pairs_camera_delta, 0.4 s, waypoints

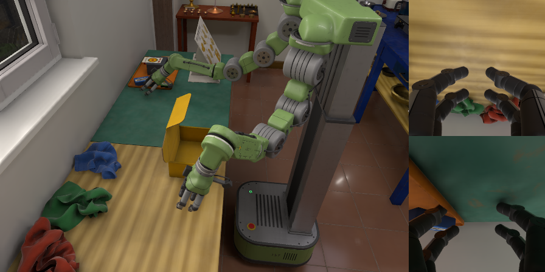R -327 -271 1698, -73 46 51, -14 62 -77, 68, tips 18 -49 147, 18 36 147, -18 35 147, -18 -36 147. L -53 194 907, -37 70 61, -11 62 -78, 23, tips 19 20 147, 18 -20 146, -18 -20 147, -18 20 146. Base. Camera 877, 2 -78 -62

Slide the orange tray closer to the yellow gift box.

R: position x=+1 y=+44 z=-49 rotation rx=-1.0 ry=-2.8 rz=-2.5 grip=-22 thumb thumb_x=+2 thumb_y=+24 thumb_z=-2 index index_x=+0 index_y=+0 index_z=+0 middle middle_x=+0 middle_y=+0 middle_z=+0 ring ring_x=+0 ring_y=+0 ring_z=+0 | L: position x=+0 y=+1 z=-1 rotation rx=+0.1 ry=+0.0 rz=+0.0 grip=+1 thumb thumb_x=+0 thumb_y=+0 thumb_z=+0 index index_x=+0 index_y=+0 index_z=+0 middle middle_x=+0 middle_y=+0 middle_z=+0 ring ring_x=+0 ring_y=+0 ring_z=+0 | base forward=+0 left=+0 turn_left=+0.1
